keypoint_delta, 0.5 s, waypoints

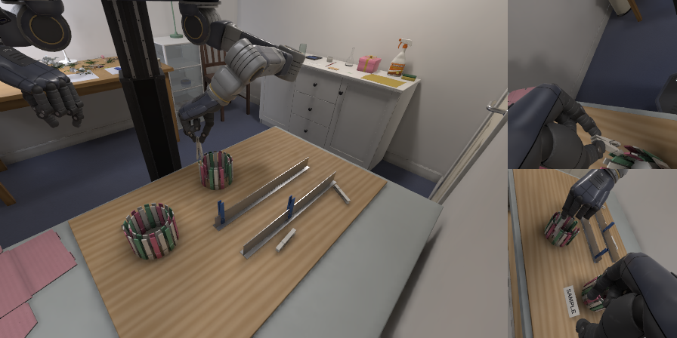R -369 223 423, 0 100 0, 100 0 6, 14, tips 15 26 124, 15 68 125, 7 44 74, -10 41 66, -21 39 59. L -136 323 540, -6 100 -1, 100 6 -4, 0, tips 15 -38 123, 17 -55 125, 7 -45 63, -10 -43 56, -22 -42 51. Base. Camera 473, 3 61 79, 100 -4 0

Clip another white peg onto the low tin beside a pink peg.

R500500500496501499505501500t500501500i499500500m500500500r500500499l500500500 L504552500500500499500500499t502485495i502515493r500500500l501501501 B500500500
